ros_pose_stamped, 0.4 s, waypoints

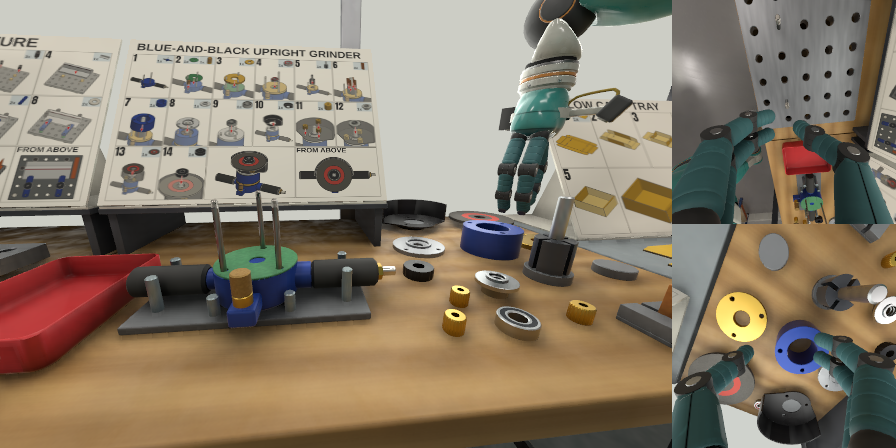R 522 -331 85, -1 0 -100, -56 83 1, 67, tips 0 -43 146, 12 41 146, -12 41 147. L 372 452 195, 0 0 -100, 98 -17 0, 19, tips 0 19 145, 12 -18 146, -12 -18 147. Base. Head -6 16. Camera 190 -10 148, 96 -10 -27, -11 -99 0
right_pose: {position: {x: 0.5218, y: -0.3314, z: 0.0847}, orientation: {x: 0.294, y: -0.956, z: -0.003, w: 0.005}}
right_gripper: {position: 0.0666}
right_thumb: {thumb_x: 0.0000, thumb_y: -0.0425, thumb_z: 0.1456}
right_index: {index_x: 0.0115, index_y: 0.0410, index_z: 0.1463}
right_middle: {middle_x: -0.0115, middle_y: 0.0413, middle_z: 0.1466}
left_pose: {position: {x: 0.3724, y: 0.4524, z: 0.1948}, orientation: {x: 0.766, y: 0.643, z: 0.002, w: 0.001}}
left_gripper: {position: 0.0192}
left_thumb: {thumb_x: 0.0000, thumb_y: 0.0186, thumb_z: 0.1451}
left_index: {index_x: 0.0115, index_y: -0.0177, index_z: 0.1465}
left_middle: {middle_x: -0.0115, middle_y: -0.0177, middle_z: 0.1467}
base: {forward: 0.0000, left: 0.0000, turn_left: 0.000}
head: {pan: -0.107, tilt: 0.276}

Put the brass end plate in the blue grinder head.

right_pose: {position: {x: 0.5366, y: -0.3922, z: 0.0588}, orientation: {x: 0.339, y: -0.941, z: -0.002, w: 0.002}}
right_gripper: {position: 0.0671}
right_thumb: {thumb_x: 0.0000, thumb_y: -0.0428, thumb_z: 0.1456}
right_index: {index_x: 0.0115, index_y: 0.0414, index_z: 0.1463}
right_middle: {middle_x: -0.0115, middle_y: 0.0416, middle_z: 0.1466}
left_pose: {position: {x: 0.3723, y: 0.4523, z: 0.1953}, orientation: {x: 0.769, y: 0.640, z: 0.001, w: 0.000}}
left_gripper: {position: 0.0193}
left_thumb: {thumb_x: 0.0000, thumb_y: 0.0195, thumb_z: 0.1451}
left_index: {index_x: 0.0115, index_y: -0.0185, index_z: 0.1465}
left_middle: {middle_x: -0.0115, middle_y: -0.0176, middle_z: 0.1468}
base: {forward: 0.0001, left: 0.0001, turn_left: 0.000}
